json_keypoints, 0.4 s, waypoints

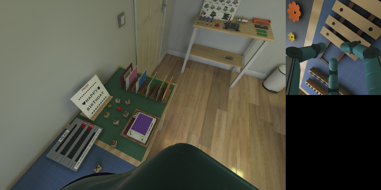R 311 468 63, -2 47 -89, 4 -88 -47, 32, tips 0 -24 152, 21 12 152, -21 12 153. Base. Head -52 52. Camera 77 -58 768, 39 -49 -78, -78 -62 0
{"arm": {"points": [313.6, 411.8, 168.9, 310.1, 490.6, 74.8, 312.3, 444.6, 50.6], "thumb": [0.0, -24.2, 152.5], "index": [21.3, 12.3, 152.5], "middle": [-20.8, 12.0, 152.8]}, "base": [0.0, 0.0, 0.000], "head": [-0.899, 0.902]}

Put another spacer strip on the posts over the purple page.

{"arm": {"points": [314.7, 414.5, 163.0, 311.4, 493.3, 68.9, 313.6, 447.7, 44.9], "thumb": [0.0, -24.4, 152.9], "index": [21.4, 12.4, 152.4], "middle": [-21.1, 11.7, 152.7]}, "base": [0.1, 0.0, 0.001]}
